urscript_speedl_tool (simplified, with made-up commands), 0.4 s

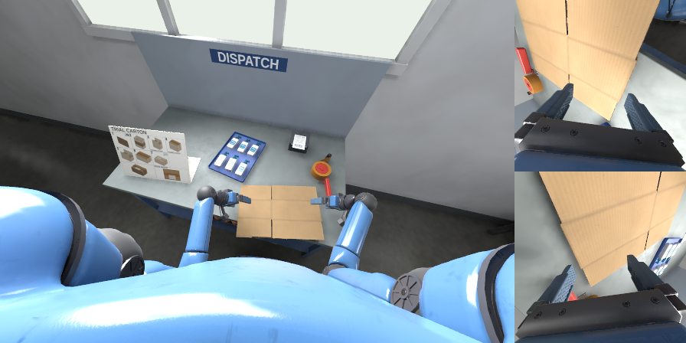R 319 815 325, -47 83 30, -87 -50 2, 94. L -85 823 334, 54 82 18, -84 55 4, 94. Base. Camera 901, 0 84 54, 100 0 0

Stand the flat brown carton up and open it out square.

right: speedl(in_tool([-0.001, -0.004, -0.001, -0.01, 0.00, 0.00]), a=5)
right: rq_move(0)
left: speedl(in_tool([-0.001, -0.023, 0.013, -0.42, -0.20, 0.07]), a=5)
left: rq_move(1)
set_base([0.000, 0.000, 0.000])
